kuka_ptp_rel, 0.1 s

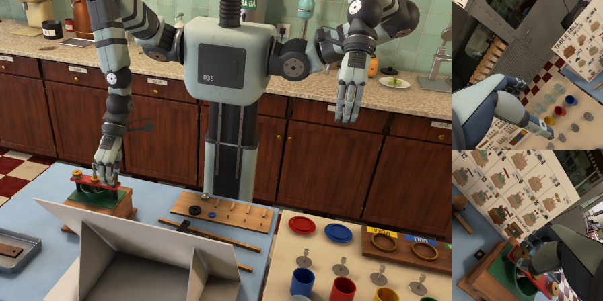R joints 136 15 12 128 16 28 -5, 465 -197 160, -1 0 -100, 100 0 -1, 17, tips 12 24 104, 20 54 104, 5 54 105, -8 35 47. L joints 170 61 47 110 79 -17 -47, 438 343 445, 0 0 -100, -100 0 0, 81, tips 13 10 103, 18 -89 104, 3 -89 105, -11 -90 102. Torso joints 814. Base. Camera 1241 282 776, -84 -19 -51, -25 97 6

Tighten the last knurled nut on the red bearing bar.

R: PTP_REL {A1 -1.08, A2 -3.44, A3 2.97, A4 -1.32, A5 7.56, A6 -3.47, A7 13.39}
R: GRIP(2.6)
L: PTP_REL {A1 -0.03, A2 -0.06, A3 0.05, A4 0.13, A5 -0.03, A6 0.02, A7 0.17}
